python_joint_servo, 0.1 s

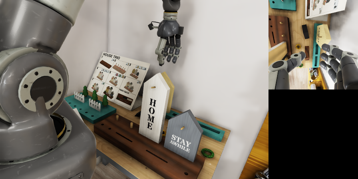R joints -23 28 -5 83 -17 73 -17, 658 209 337, 12 5 -99, 96 24 13, 45, tips 0 -36 176, 30 33 178, 0 33 179, -30 33 178. Torso joints 802. Base. Camera 41 -315 492, 60 71 -38, 78 -62 8
arm.servo_j([-0.396, 0.486, -0.092, 1.442, -0.295, 1.278, -0.304])
arm.gripper.move(0.045)
arm.move_thumb(0.000, -0.036, 0.176)
arm.move_index(0.030, 0.033, 0.178)
arm.move_middle(0.000, 0.033, 0.179)
arm.move_ring(-0.030, 0.033, 0.178)
torso.move(0.802)
base.move(0.000, 0.000, 0.000)

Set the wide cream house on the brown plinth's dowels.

arm.servo_j([-0.418, 0.612, -0.089, 1.289, -0.309, 1.301, -0.279])
arm.gripper.move(0.046)
arm.move_thumb(0.000, -0.035, 0.176)
